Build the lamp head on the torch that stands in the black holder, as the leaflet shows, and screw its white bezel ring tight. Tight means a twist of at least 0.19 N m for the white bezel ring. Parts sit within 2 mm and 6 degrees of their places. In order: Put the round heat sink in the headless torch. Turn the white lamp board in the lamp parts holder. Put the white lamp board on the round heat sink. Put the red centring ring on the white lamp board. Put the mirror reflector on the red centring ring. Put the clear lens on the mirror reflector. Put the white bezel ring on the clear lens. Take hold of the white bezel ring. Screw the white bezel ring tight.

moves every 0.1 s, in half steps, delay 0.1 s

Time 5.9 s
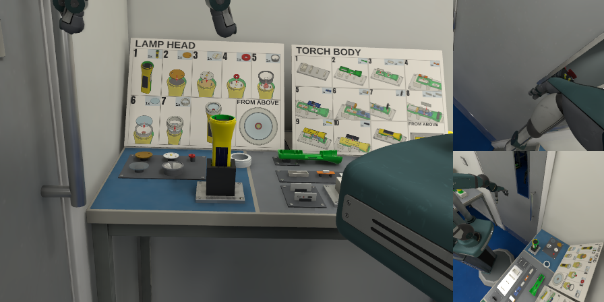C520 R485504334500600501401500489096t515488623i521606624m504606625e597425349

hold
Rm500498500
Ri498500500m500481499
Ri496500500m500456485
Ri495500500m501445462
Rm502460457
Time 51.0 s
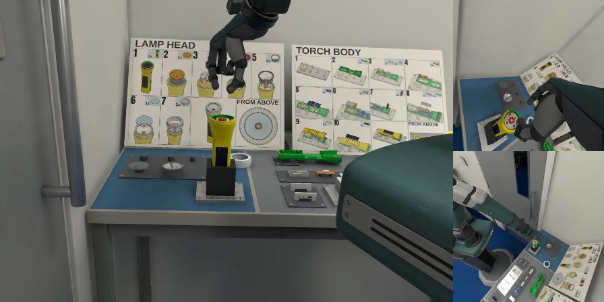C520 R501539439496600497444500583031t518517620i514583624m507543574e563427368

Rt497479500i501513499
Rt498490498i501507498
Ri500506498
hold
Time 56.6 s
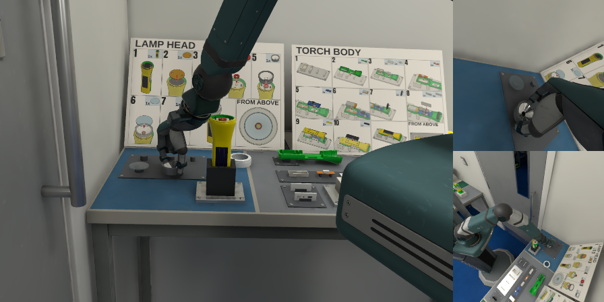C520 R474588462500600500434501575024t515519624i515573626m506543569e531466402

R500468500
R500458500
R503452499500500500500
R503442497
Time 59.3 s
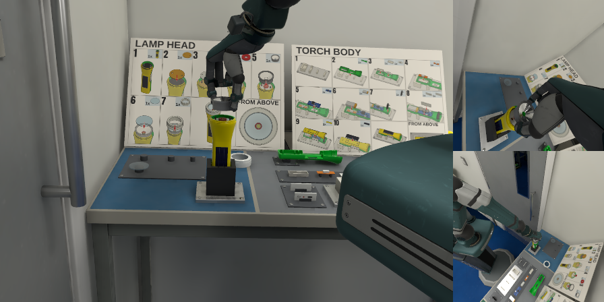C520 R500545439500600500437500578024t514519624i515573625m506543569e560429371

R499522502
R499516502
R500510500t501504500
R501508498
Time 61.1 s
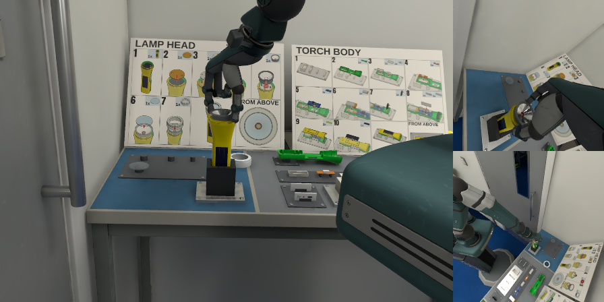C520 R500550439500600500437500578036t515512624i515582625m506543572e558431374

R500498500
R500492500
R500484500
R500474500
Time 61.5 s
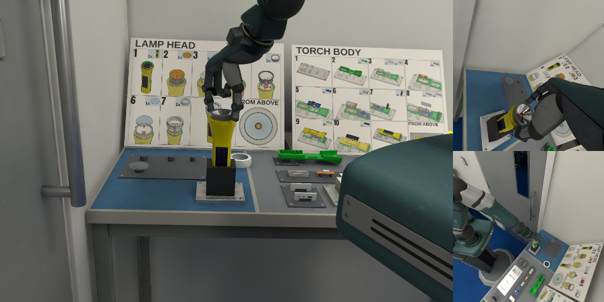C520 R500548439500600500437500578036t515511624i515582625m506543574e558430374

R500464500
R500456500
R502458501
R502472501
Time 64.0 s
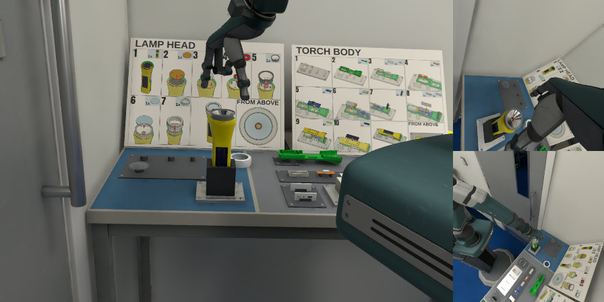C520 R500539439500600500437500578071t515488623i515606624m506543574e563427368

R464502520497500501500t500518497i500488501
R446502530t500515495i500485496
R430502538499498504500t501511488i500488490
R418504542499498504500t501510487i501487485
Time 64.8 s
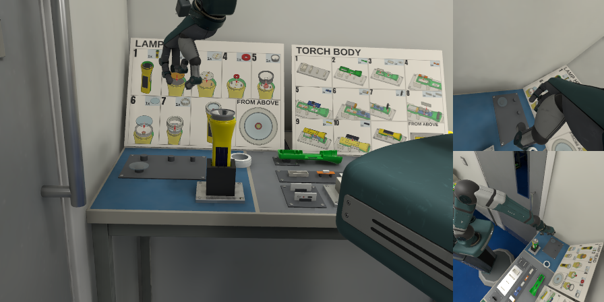C520 R476541452497600497436500577032t515514613i515581615m506543574e548437381

R440582528499502504500t501501496
R449590525499502504500
R451592526499502504500
R456592523
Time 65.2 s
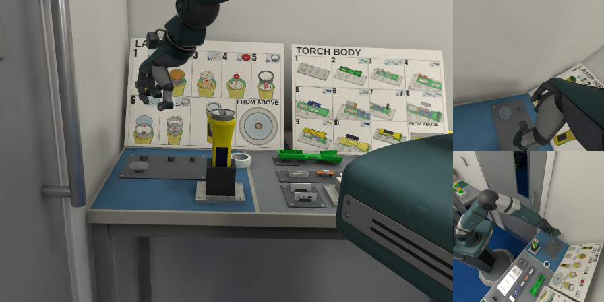C520 R463557458495600495437501578030t516516607i516578608m506543574e536451392

R464590520
R477580513501502504500
R487570506
R495554503
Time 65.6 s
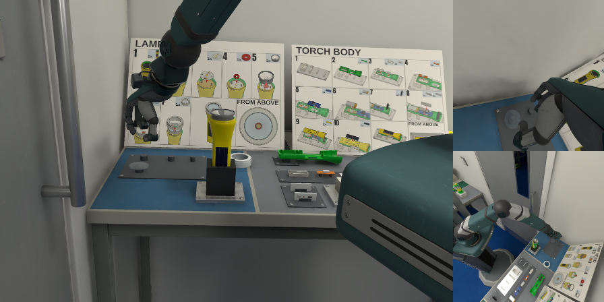C520 R456575463494600494438501578030t516516607i516578608m506543574e527465399

R500540500
R500520500
hold
R500500500
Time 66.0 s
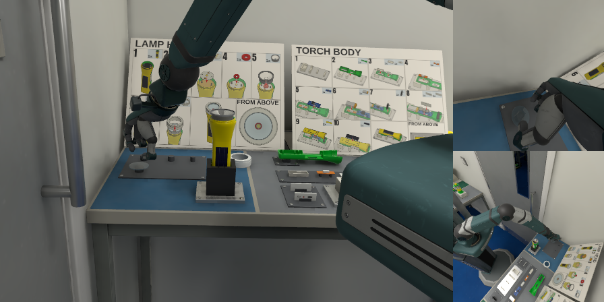C520 R455584463493600494438500578030t516516607i516578608m506543574e525471401

hold
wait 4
R500512500
R500522500
R500526500
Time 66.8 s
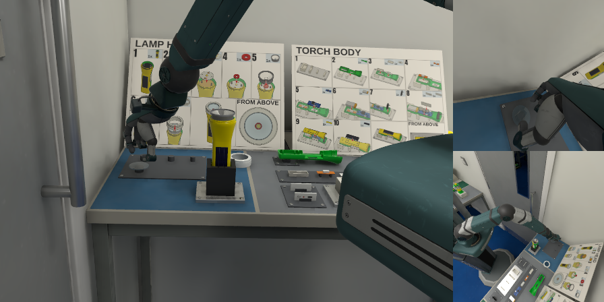C520 R455586463492600494438500578030t516516607i516578608m506543574e525472401

R502522501
R502518501
R500514500
hold
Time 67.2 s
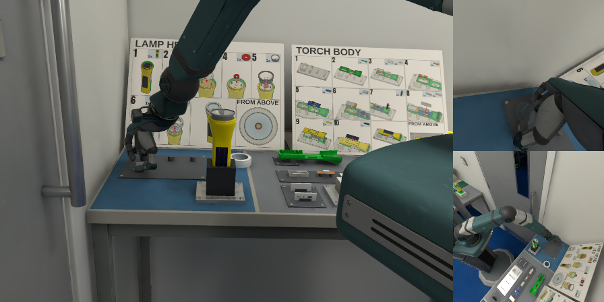C520 R455590463493600494438500578030t516516607i516578608m506543574e524475402

hold
hold
R502500501
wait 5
Rt501505499i501495500
hold
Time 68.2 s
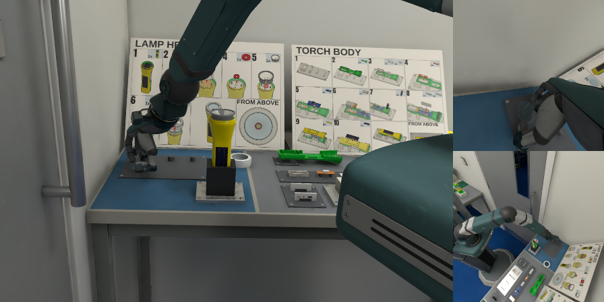C520 R455591463493600494438500578030t516516607i516578608m506543574e524476402

Ri500495500
Rt500503500i500495500
Rt499500500i500498499
Rm500500498
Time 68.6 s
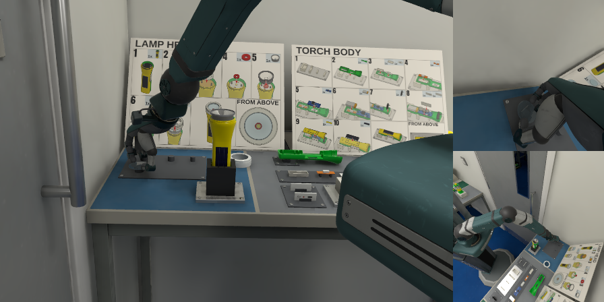C520 R455590463492600494438500578023t517520606i516573608m506543574e524476402

Rm500500497
hold
Rm500500498
hold
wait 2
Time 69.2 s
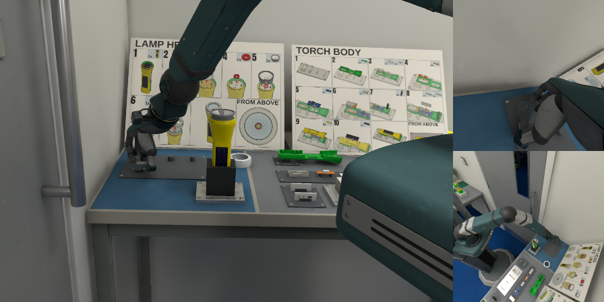C520 R455590463493600494438500578024t516519607i517573607m506543570e524476402

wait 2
R500492500
R500482500
R500472500t501502499i500499500m500501499
R500466500
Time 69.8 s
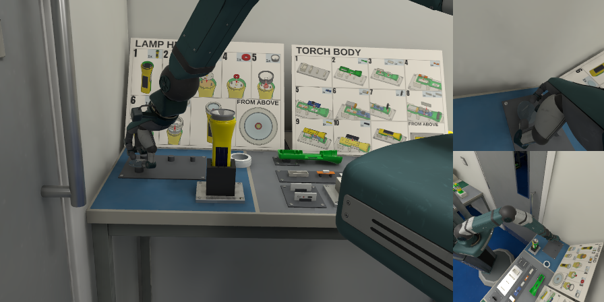C520 R455588463492600495438500578024t516519607i517573607m506543570e524475402

R503456499
R508450496
R515442492501498498500
R523438489
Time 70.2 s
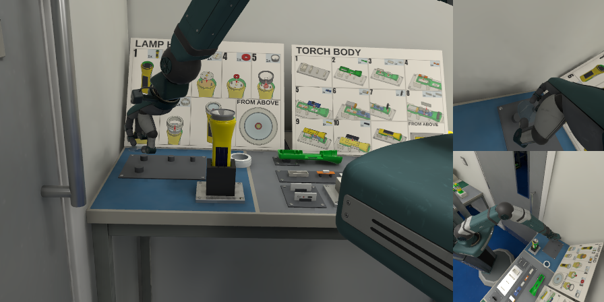C520 R456579463493600495438500578024t517520606i516574608m506544569e526468400

R530432485
R535426482501500498500
R539420479501498496500
R544414477
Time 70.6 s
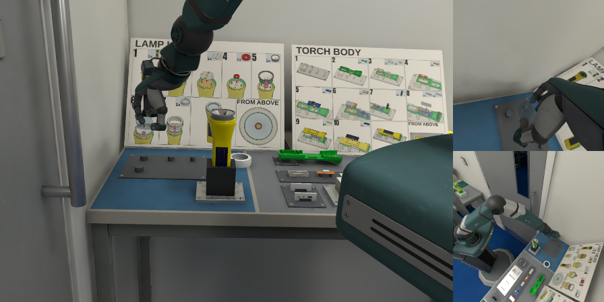C520 R462564459494600496437499578024t517520606i516574608m506544569e532456395

R551414473501498496500
R559418469
R574438462501500496500
R587464455502500494500
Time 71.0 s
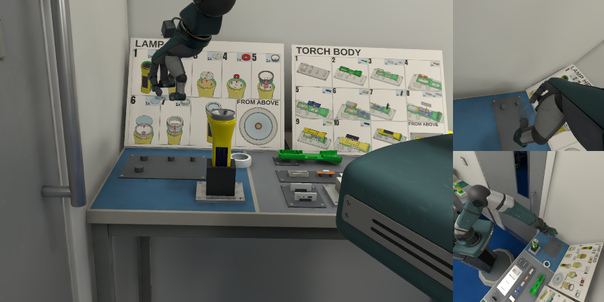C520 R473547453495600497437499577024t517520606i516574608m506544569e543442386

R590486452502500494500
R587500455502500494500
R574506462
R561508470501500496500
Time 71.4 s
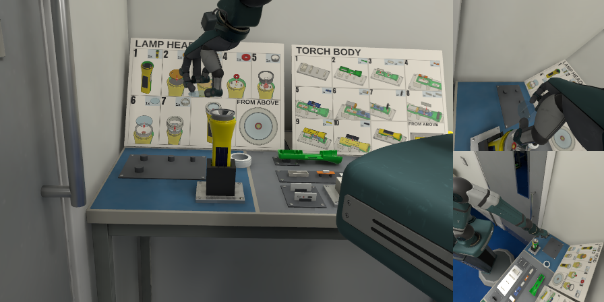C520 R491544443498600499437499577024t517520606i516574608m506544569e554433376

R547506478
R535504484499502497500
R520502492
hold
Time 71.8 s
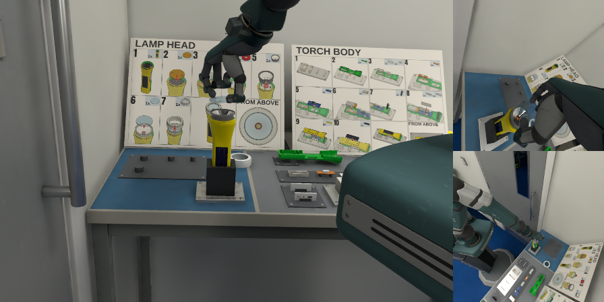C520 R500546439500600500437500578024t517520606i516574608m506544569e559429372

hold
hold
hold
Rt499500500i500497500
hold
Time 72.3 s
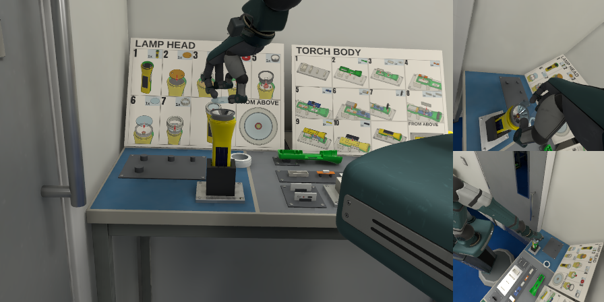C520 R501546439500600500437500578024t517520606i516574608m506544569e560429372

hold
R502510501503496499500
R502522501503492497500
R502524501503494497500
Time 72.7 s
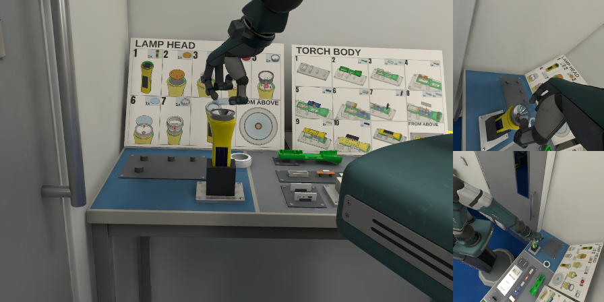C520 R501547439501600501436500577024t516520606i516573608m506544569e560429372

R499518502
R502512501
R500508500
hold
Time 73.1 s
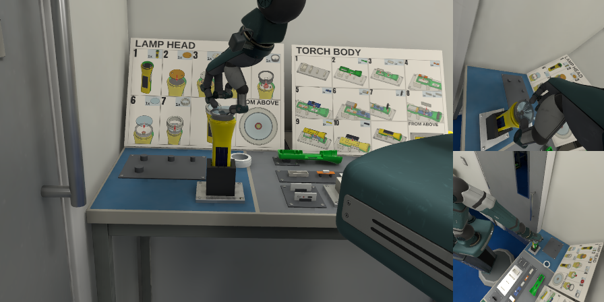C520 R501551439502600502435500576024t516520606i516573608m506544569e558431374

R497500497
hold
R497500497
hold
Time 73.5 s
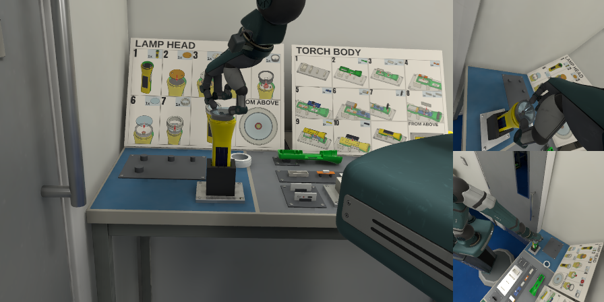C520 R501551439502600502435500576024t516520606i516573608m506544569e557431375

hold
hold
hold
Ri500499500
Ri500499500
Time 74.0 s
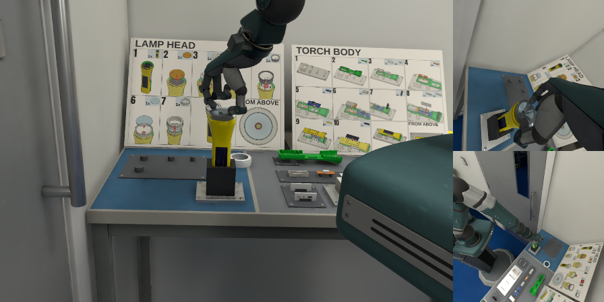C520 R500551439502600501434500576024t516520606i516573608m506544569e557431375

Rt498498501i500502500
Rt500497501i500503500
hold
Rt501500500
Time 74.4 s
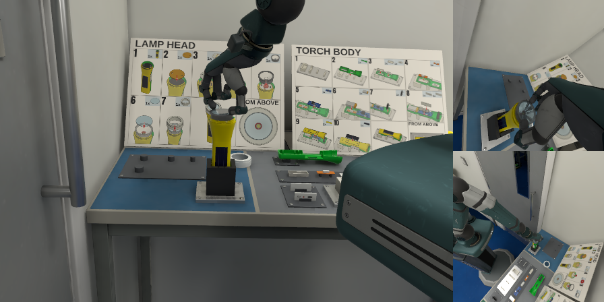C520 R500551439502600502434500576026t515518607i516574608m506544569e557431375

hold
Rt500500499i500502499m500500502
R500496500m500500503
R500492500i500501500m500500504
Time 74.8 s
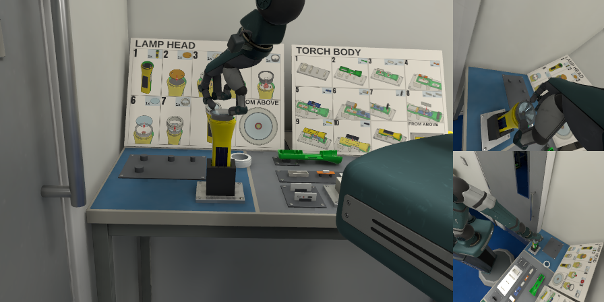C520 R500551439502600501434500576027t516518607i516576608m506544570e557431375

R500480500
R500468500
R500458500
R500454500
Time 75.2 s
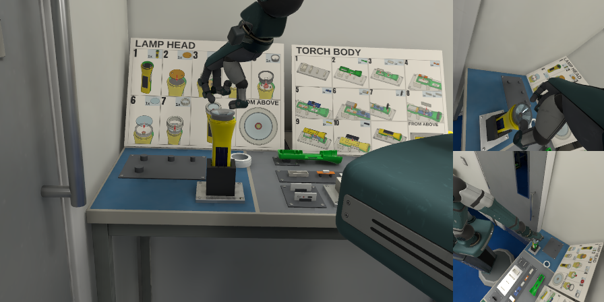C520 R500547439502600502434500576028t516517606i516577608m506544574e559430372

R500462500
R500480500
hold
hold
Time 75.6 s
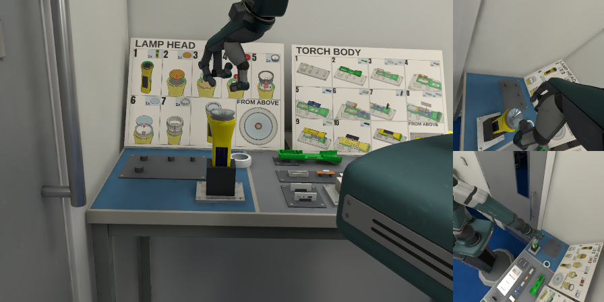C520 R500540438502600502434500576028t516517606i516577608m506544574e562428368

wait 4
Rt500499501i499501501
Rt501495508i498506509
Rt503486515i498517516
Rt499477515i500522513
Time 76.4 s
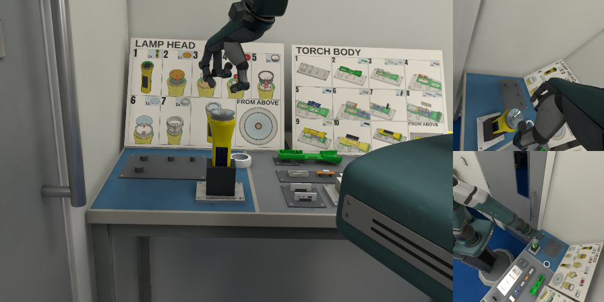C520 R500540439502600501434500576034t517514612i515582615m506544574e562428368

Rt497478508i501516506
Rt498486502
Rt499495500i500504500
Rt500497499
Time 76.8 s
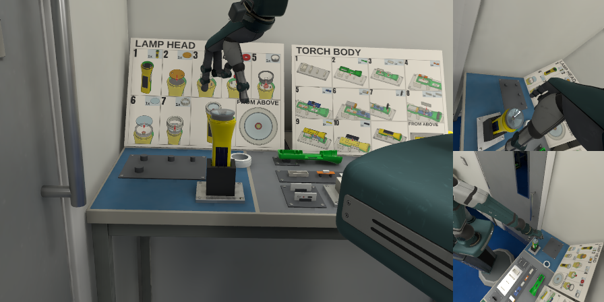C520 R500540439502600501434500576069t515490624i515603625m506544574e562428368

hold
hold
hold
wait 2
R504500514506492496500t500513502i500492501
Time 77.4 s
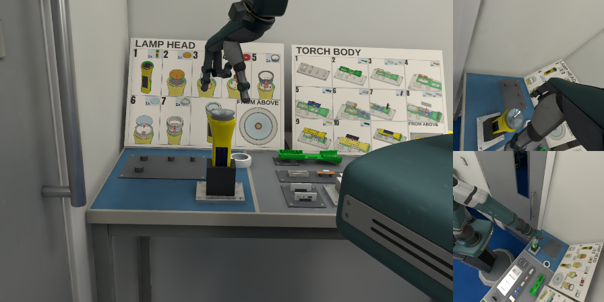C520 R500540439502600501434500576071t515488623i515603624m506544574e562428368

R507500530513484492500t500518502i500487501
R512502546521478488500t500516501
R515502556526474486500t500505500i501495499
R516502565532468481500t500501500i500504499
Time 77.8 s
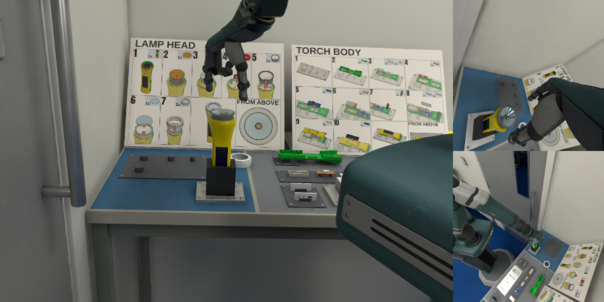C520 R502540444506599510428497569049t515503625i515590626m506544574e562428370

R518504572535466478500t500507500i500497500
R520514578536466474500t500503500
R524526580534470474500i500496500
R521546575526478479500t500501500
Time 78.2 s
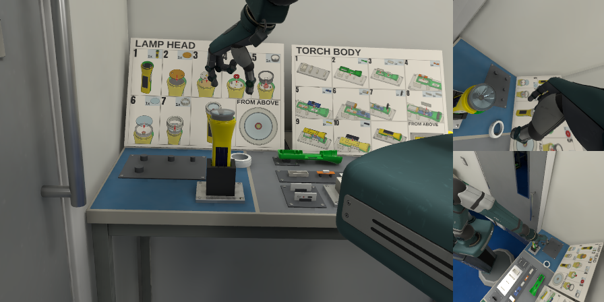C520 R506541460516592536413496549043t515508625i515588626m506544574e559431377

R518568565517490487500t500507500i500495500m500499499
R516584554511498493500t500501500i500499500m500499500
R514592545505504497500t500497500m500500501
R511592535m500500501
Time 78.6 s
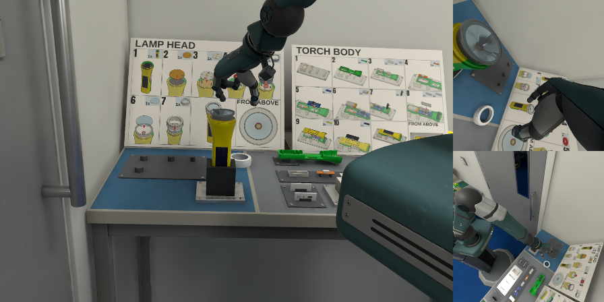C520 R509553474522584550408500540037t515512625i515585626m506543573e554440390

R509590528500506500500
R505580516
R503568509
R501550503
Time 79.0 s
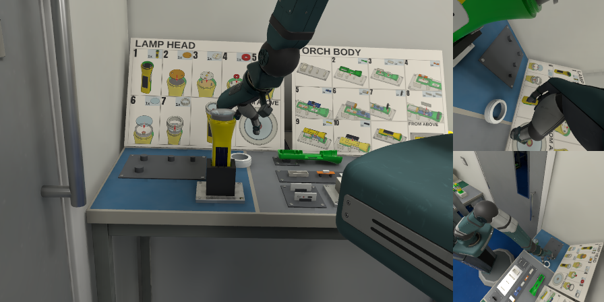C520 R511572480524584549410501543043t515507625i515586626m506543574e549452403

R500536500
R499520497
hold
R500500500
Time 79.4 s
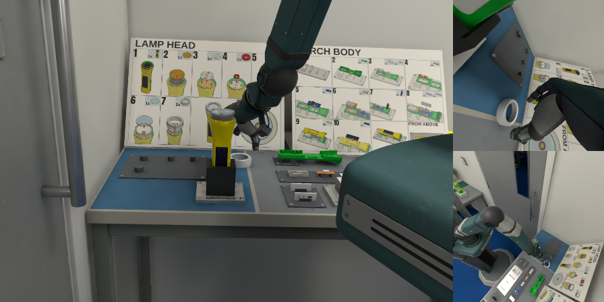C520 R511580481524584549410501543043t515507625i515586626m506543574e547457407

hold
hold
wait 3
R501516498
R501532498
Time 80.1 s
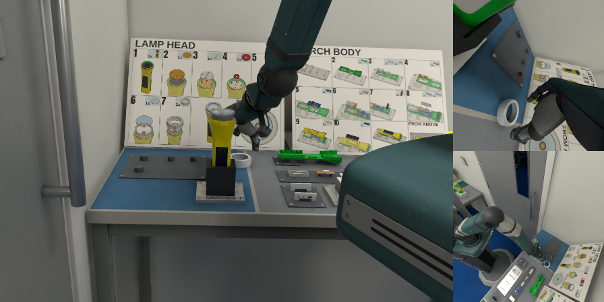C520 R511580481524584549410500543043t515507625i515586626m506543574e547457407

R498538499
R498532499
R501524498
R501516498
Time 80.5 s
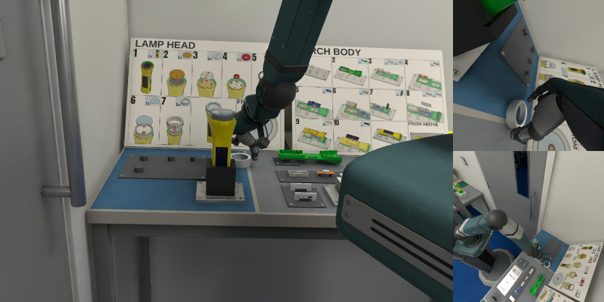C520 R511587480524584549410501543043t515507625i515586626m506543574e546462410

R500510500
R500504500
hold
hold
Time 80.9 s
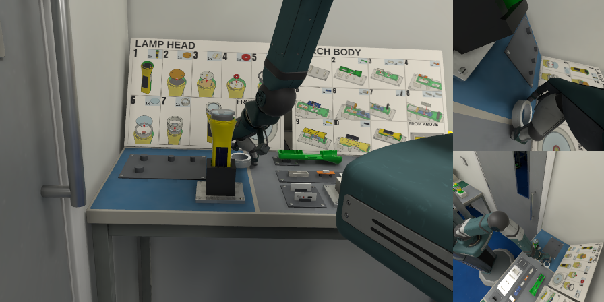C520 R511589480524584549410500543043t515507625i515586626m506543574e545464411

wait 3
Rt500504500i500496500
hold
Rt500504500
Rt500504500i500496500
Ri500496500
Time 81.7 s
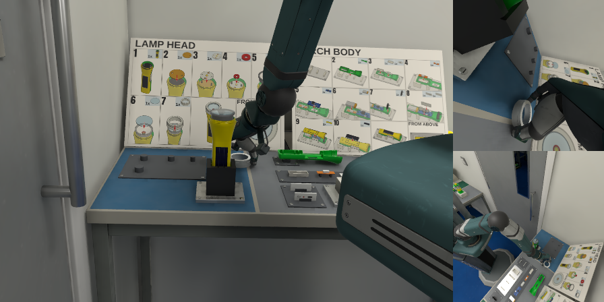C520 R512589480524584549410500543038t515510625i515583626m506543574e545464411

Rt500503500i500495500
Rt500499500i500499500
Rt500504499i500496499m500500499
Rt501509499i501492499m500500497
Rt501511499i501491499
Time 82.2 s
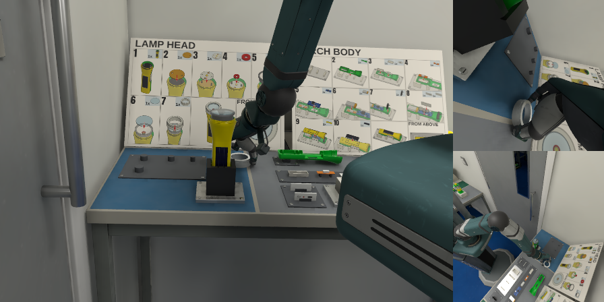C520 R512589480524584549410500543034t515512624i515579625m506543574e545464411

Ri501491499m500500497
Rt500511499i501489499m500500497
Rm500500497
Rm500500497
hold
R500496500m500500497
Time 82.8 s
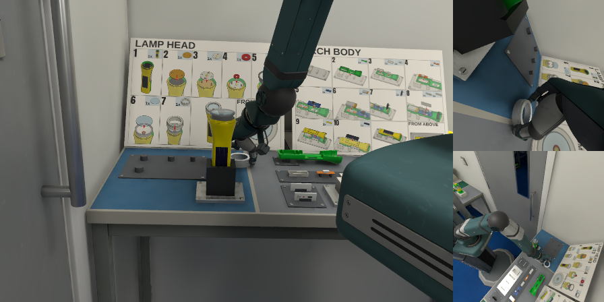C520 R512589480524584549410500543033t515513624i515579625m506544568e545464411

R500488500
R500478500m500500497
R500470500
R499462497500500500500
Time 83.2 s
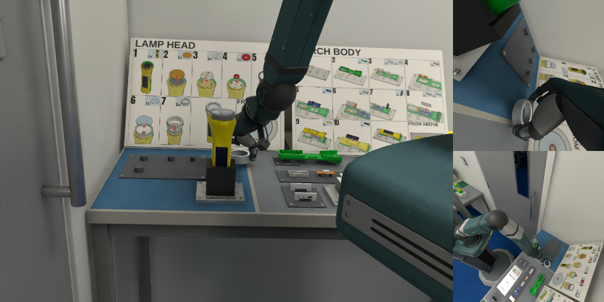C520 R511586480524584549410500543033t515513624i515579625m506544564e546462410

R499454496m500501499
R498446493
R498440489500498500500
R497434484
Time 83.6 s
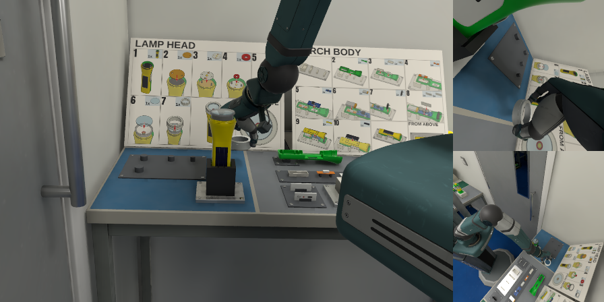C520 R511576479523584550409500542033t515513624i515579625m506545563e548455405

R494428479500498500500
R493420477500496500500
R494412473
R493408466500496500500
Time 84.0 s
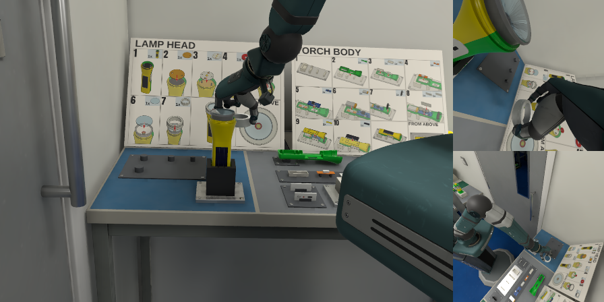C520 R510560475522583551408500540033t515513624i515578625m506545563e551445396

R489406458498494499500
R484420442498490499500
R481446420500488500500
R476472408500484500500
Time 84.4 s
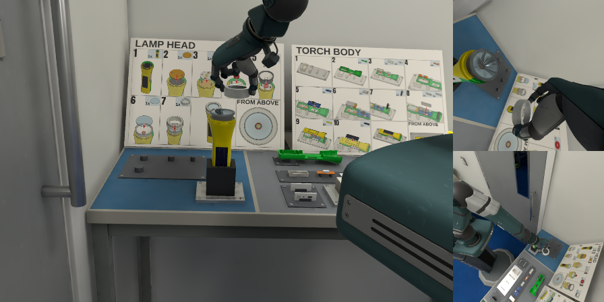C520 R507542464519584551406500535033t515513624i515578625m506545563e558434381

R476490408498484499500
R477498416498484499500
R480502428500486500500
R484502442500488500500
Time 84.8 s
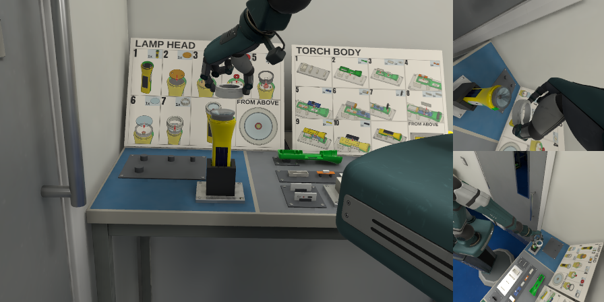C520 R503540446514583553403500524033t515513624i515578625m506545563e561429370

R487502456498492499500
R491500472
R494502485500498500500
hold
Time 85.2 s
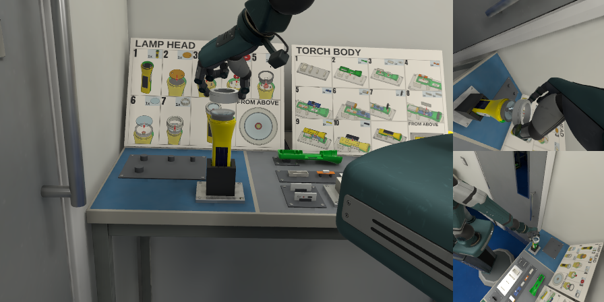C520 R500540438511584554402500519033t515513624i515578625m506545563e562427366

R498500499500500500500
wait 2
R500500500
hold
Rt502511499
hold
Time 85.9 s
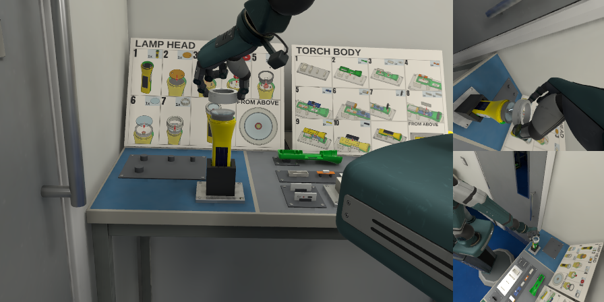C520 R500540438511584554402500519033t515513624i515578625m506545563e562427366

hold
R500510500
R501520498
R501522498
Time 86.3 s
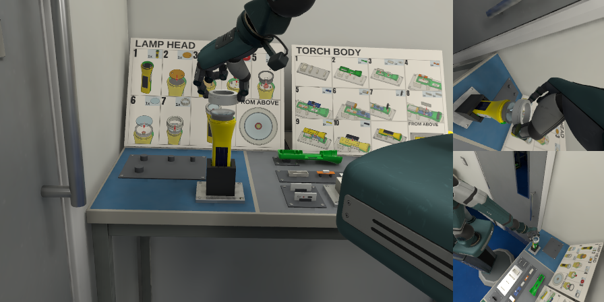C520 R500542438510584554402500519033t516513624i515578625m506545563e562427366

R500518500
R500514500
R500512500
R500508500
